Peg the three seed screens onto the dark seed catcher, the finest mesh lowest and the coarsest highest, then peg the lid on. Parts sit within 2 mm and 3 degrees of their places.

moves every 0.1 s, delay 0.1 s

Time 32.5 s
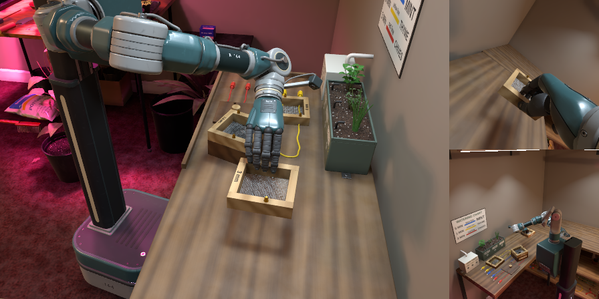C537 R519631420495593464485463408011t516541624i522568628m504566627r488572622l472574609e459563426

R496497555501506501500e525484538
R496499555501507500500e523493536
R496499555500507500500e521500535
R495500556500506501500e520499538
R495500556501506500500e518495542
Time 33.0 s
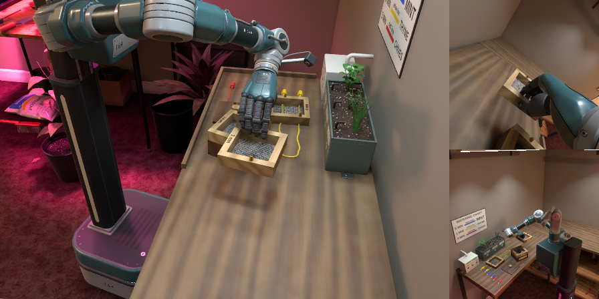C537 R517630446491593465475464410011t516541624i522568628m504566627r488572622l472574609e469559441

R496500555501506500500e516493545
R496500553500506500500e514495547
R496499548500505500500e511497543
R496500541500504500500e507499536
R497500531500503500500e505500529
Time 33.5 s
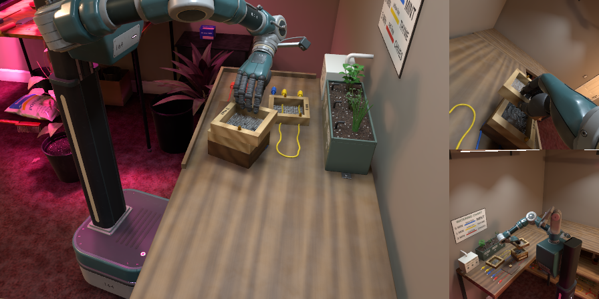C537 R515630474488593466466464413011t516541624i522568628m504566627r488572622l472574609e476556464

R498500523500502501500e503501522
R499502513
R499504506500501500500
R499504502
hold
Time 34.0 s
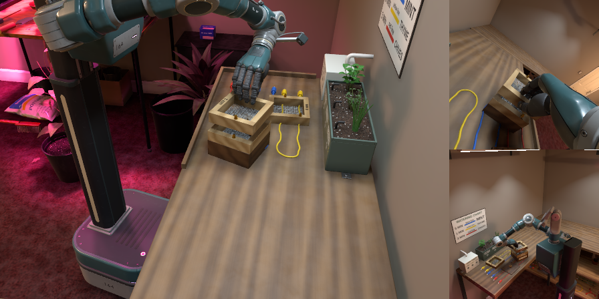C537 R514631485486593467463464414011t516541624i522568628m504566627r488572622l472574609e478556474

R499500500
hold
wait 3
R498500500
hold
hold
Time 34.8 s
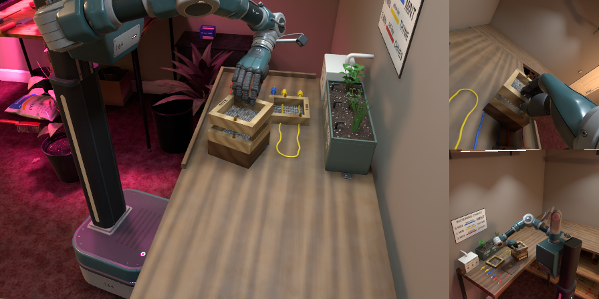C537 R514632484486593467462464414011t516541624i522568628m504566627r488572622l472574609e478557474

R499499500
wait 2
R498502500499500501500
R497505500
R497506500
R498506500499500500500
R499505500
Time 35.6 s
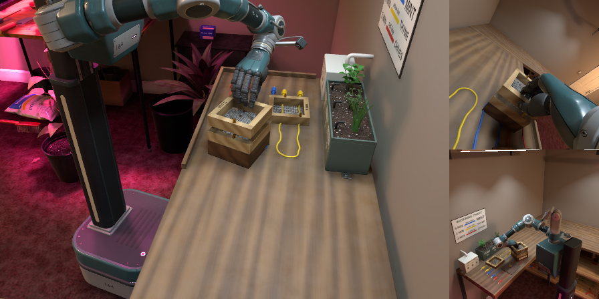C537 R514634484485593467463464415011t516541624i522568628m504566627r488572622l472574609e478558473

R499504501
R499504500
R499505500
R499504500e502508498
R499504501
